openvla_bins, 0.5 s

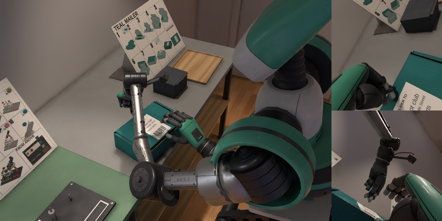R 4 62 1163, -75 -11 66, -27 -85 -45, 48, tips 16 15 124, 21 78 126, 4 78 125, -13 79 122, -27 81 109. L -108 11 1217, 6 82 57, 37 51 -78, 0, tips 15 -67 113, 23 -43 122, 5 -37 118, -10 -44 56, -22 -42 51. Base. Camera 1635, -1 -77 -64

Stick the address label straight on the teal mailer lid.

129 118 119 128 128 128 171 128 131 128 128 128 128 128 128 128 128 128 128 128 128 128 128 128 128 128 128 128 0 128 128 128 128 128 128 128 128 128 128 128 128 128 128 128 128 128 128
